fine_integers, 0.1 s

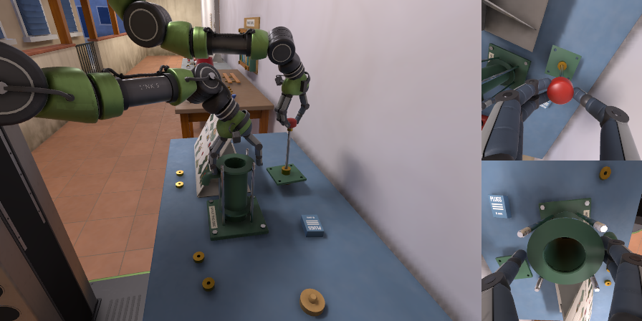R 488 4 916, 6 -1 -100, -100 1 -6, 111, tips 0 -64 145, 12 63 147, -12 65 146. L 693 138 982, 0 1 -100, 95 32 0, 29, tips 0 23 144, 12 -23 146, -12 -23 146. Base. Camera 378 -580 1259, 18 86 -49, 98 -20 1
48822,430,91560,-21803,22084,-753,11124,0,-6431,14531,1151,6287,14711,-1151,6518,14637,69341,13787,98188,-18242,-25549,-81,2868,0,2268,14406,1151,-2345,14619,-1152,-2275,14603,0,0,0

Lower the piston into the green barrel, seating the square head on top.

48543,320,91352,-21748,22136,-755,12610,0,-7268,14519,1151,7788,14511,-1151,7418,14637,69282,13778,98596,-18246,-25554,-100,1402,0,-718,12918,1151,449,13421,-1151,309,13585,18,2,3
